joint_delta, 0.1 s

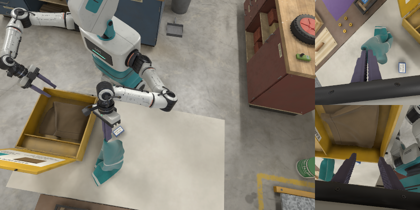R joints 104 44 -102 87 -46 78 -76, 461 -119 256, -22 53 -82, -92 -40 -1, 58. L joints 125 60 -88 102 86 -110 30, 480 382 430, 38 26 -89, -5 -95 -30, 4. Torso joints 397. Base. Camera 586 634 1330, -39 -17 -90, -60 79 11

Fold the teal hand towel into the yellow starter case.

R500500500500499500500500 L499500500500500500500496 B500500500
